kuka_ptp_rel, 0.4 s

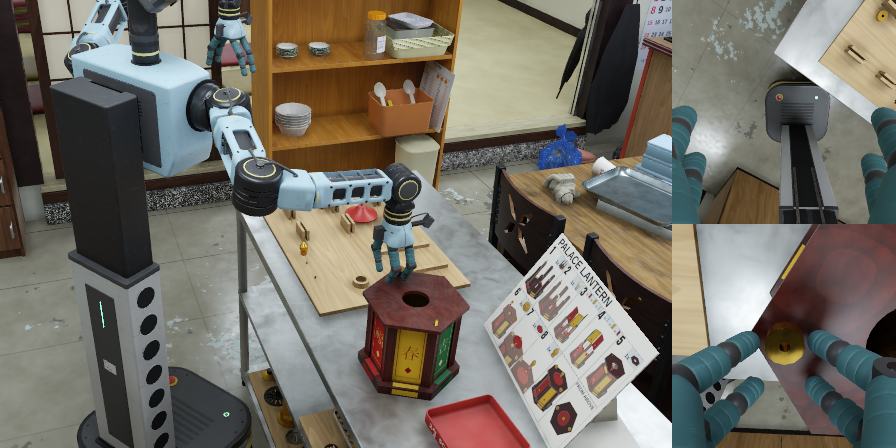R joints 101 134 -104 101 -99 86 -92, 145 -640 210, 0 0 -100, -51 -86 0, 31, tips 18 -24 131, 19 23 131, -19 23 131, -19 -23 131. L joints 118 31 -95 96 -65 97 -25, 441 92 442, 0 0 -100, 0 -100 0, 112, tips 19 66 131, 19 -66 131, -19 -66 131, -19 66 131. Torso joints 809. Base. Camera -1047 -1258 1126, 72 47 -52, 57 -82 5

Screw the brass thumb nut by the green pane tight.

R: PTP_REL {A1 -1.70, A2 -2.31, A3 0.47, A4 -4.08, A5 1.74, A6 -1.39, A7 -46.28}
R: GRIP(31.5)
L: PTP_REL {A1 0.04, A2 -0.01, A3 0.03, A4 -0.07, A5 0.04, A6 0.07, A7 -0.03}
